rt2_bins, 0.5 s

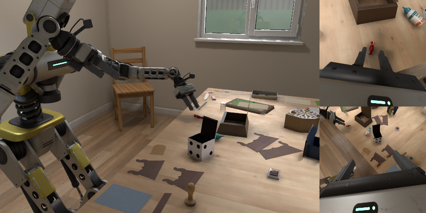R 404 -117 335, 49 58 -66, 83 -54 14, 110. L 503 489 54, 64 -30 -71, -42 -91 0, 36. Camera 890 -822 516, -38 87 -32, 92 40 0

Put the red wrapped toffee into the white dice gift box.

0 128 128 128 128 128 128 0 149 121 99 128 128 128 177
